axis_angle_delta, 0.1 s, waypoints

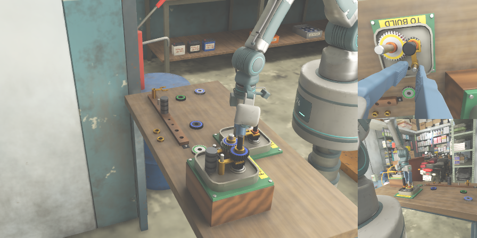R 500 265 884, 2 2 -100, 17 99 2, 23. Base. Camera 846 1301 1567, -11 -85 -51, -99 13 0

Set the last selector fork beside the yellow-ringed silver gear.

position: 0.2 -0.5 2.5; rotation: -0.23 0.74 0.64 0.6; gripper: 2.6
base: 0.0 0.0 0.0
